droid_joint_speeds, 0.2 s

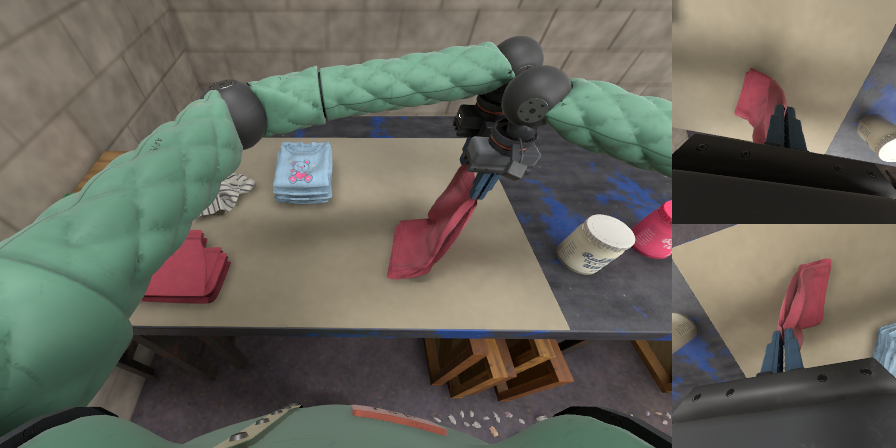R joints 69 68 -70 132 85 -94 65, 569 -303 1075, 1 4 -100, 4 100 4, 5. L joints 80 -3 -82 86 78 -100 -95, 677 -309 1075, 1 4 -100, -4 -100 -4, 3. Torso joints 768. Base. Head 0 52. Camera 139 -7 1520, 62 0 -79, 0 -100 0

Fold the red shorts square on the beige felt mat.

[0.18, -0.22, 0.08, 0.01, 0.19, -0.25, 0.05, 1.00, 0.10, 0.20, 0.11, 0.22, 0.13, -0.08, 0.20, 0.95, 0.002, 0.000, 0.000, 0.00, 0.00, 0.00]
